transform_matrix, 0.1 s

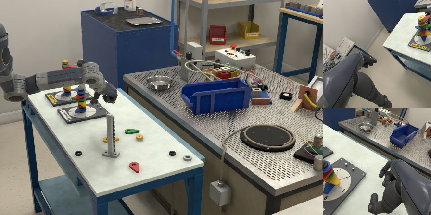R 431 -533 108, 31 26 -91, 64 -77 -1, 28, tips 16 17 106, 16 76 108, 6 43 74, -10 40 66, -22 40 58. L 492 -50 342, 0 0 -100, -100 0 0, 96, tips 15 12 123, 21 -106 124, 4 -106 125, -13 -107 122, -28 -104 102. Base. Camera -1335 -691 886, 91 -5 -41, -5 -100 2
right matrix: 0.706 0.636 0.310 0.431 0.579 -0.771 0.264 -0.533 0.407 -0.006 -0.913 0.108; gripper: 0.028; thumb: 0.016 0.017 0.106; index: 0.016 0.076 0.108; middle: 0.006 0.043 0.074; ring: -0.010 0.040 0.066; little: -0.022 0.040 0.058
left matrix: 0.001 -1.000 -0.002 0.492 -1.000 -0.001 0.001 -0.050 -0.001 0.002 -1.000 0.342; gripper: 0.096; thumb: 0.015 0.012 0.123; index: 0.021 -0.106 0.124; middle: 0.004 -0.106 0.125; ring: -0.013 -0.107 0.122; little: -0.028 -0.104 0.102
base: 0.000 0.000 0.000

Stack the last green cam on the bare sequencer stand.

right matrix: 0.618 0.737 0.272 0.400 0.675 -0.675 0.298 -0.572 0.403 0.000 -0.915 0.089; index: 0.016 0.076 0.107; little: -0.021 0.039 0.059
